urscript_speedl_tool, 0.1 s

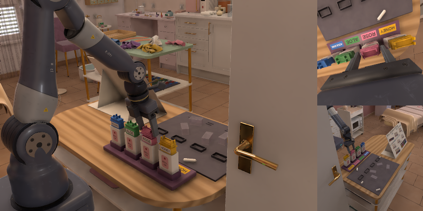R -59 489 984, 16 97 15, 68 0 -74, 62. Base. Camera 647, -2 38 93, 100 5 0

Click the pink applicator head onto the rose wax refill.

speedl(in_tool([0.000, 0.002, 0.005, -0.02, -0.41, 0.00]), a=5)
rq_move(111)
set_base([0.000, 0.000, 0.00])
